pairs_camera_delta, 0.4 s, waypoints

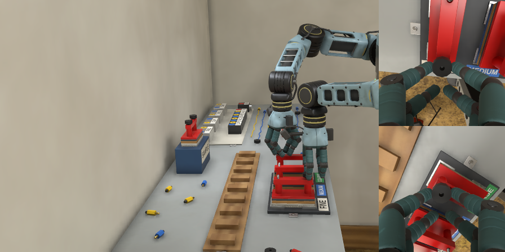R 294 79 1670, 6 97 24, 94 -14 32, 22, tips 18 -19 132, 19 19 131, -19 13 130, -19 -13 130. L 345 128 1461, 6 97 24, 9 -24 97, 20, tips 19 19 131, 19 -18 131, -19 -10 129, -19 10 129. Base. Camera 596, -6 -97 -24

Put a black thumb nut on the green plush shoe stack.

R: position x=-19 y=+0 z=+3 rotation rx=+3.6 ry=+58.9 rz=+14.5 grip=-15 thumb thumb_x=+1 thumb_y=+3 thumb_z=-1 index index_x=+0 index_y=-5 index_z=-2 middle middle_x=+0 middle_y=+1 middle_z=+0 ring ring_x=+0 ring_y=-1 ring_z=+0 | L: position x=-12 y=+5 z=-15 rotation rx=+4.0 ry=+59.6 rz=+14.6 grip=-15 thumb thumb_x=+0 thumb_y=-5 thumb_z=-2 index index_x=-1 index_y=+11 index_z=-3 middle middle_x=+0 middle_y=+2 middle_z=-1 ring ring_x=+0 ring_y=-2 ring_z=+0 | base forward=+0 left=+0 turn_left=+0.0
